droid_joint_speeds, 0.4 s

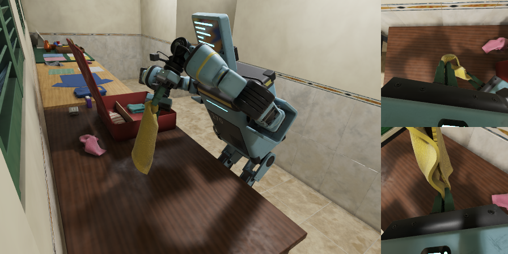R joints 129 31 -79 117 71 -72 37, 515 -4 225, 52 44 -73, 76 -63 15, 3. L joints 151 25 -82 95 87 -99 57, 547 95 361, 55 4 -83, -17 -97 -16, 4. Torso joints 356. Base. Camera 857 801 654, -50 -74 -45, -85 53 6

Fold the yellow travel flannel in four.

[0.07, 0.06, 0.04, -0.01, 0.23, -0.08, -0.29, 0.99, -0.12, 0.23, 0.14, 0.19, 0.12, 0.16, 0.60, 0.98, -0.001, 0.000, 0.000, 0.000]
